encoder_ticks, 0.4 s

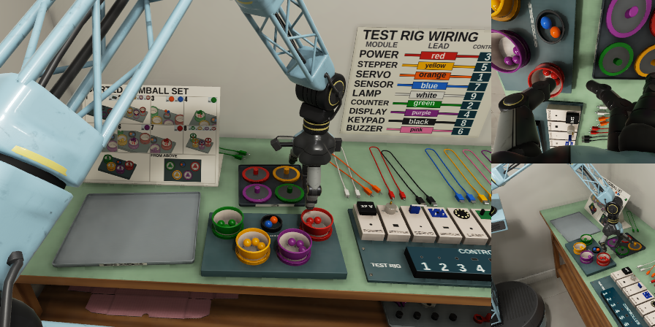R joints 16 53 -17 88 19 42 -45, 729 -341 103, -1 0 -100, 100 7 -1, 56, tips 0 -44 176, 30 125 157, 0 35 179, -30 124 157. Torso joints 589. Camera -47 -240 679, 84 7 -54, 9 -100 1
2228,2654,1859,3045,2268,2528,1541,56,0,-44,176,30,125,157,0,35,179,-30,124,157,589

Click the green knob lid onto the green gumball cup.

2207,2691,1855,2975,2277,2561,1569,34,0,-33,175,30,124,157,0,26,178,-30,125,157,590
